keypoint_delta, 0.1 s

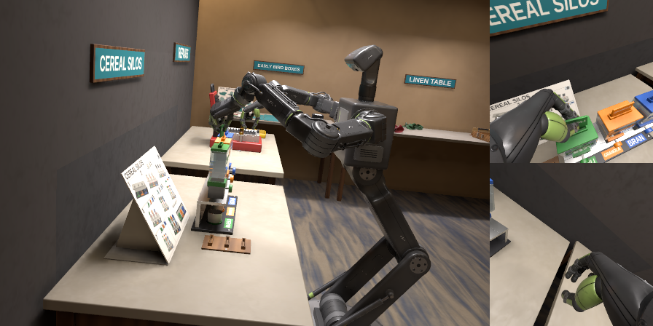R 54 310 2169, 1 100 0, -100 1 8, 22, tips 15 28 124, 24 65 125, 6 66 125, -10 40 66, -22 39 60. L -59 240 1570, 4 89 45, 100 -3 -3, 0, tips 15 -38 124, 23 -51 126, 6 -54 125, -10 -43 56, -22 -42 51. Base. Camera 605, 2 22 97, 99 -10 0

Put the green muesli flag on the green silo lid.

R499500500497500500506500499t500500500i500500500m500501499r500500500l500500500 L499506499499496507499496506t503485494i499504499m500506497r500501500l500500500 B500500500
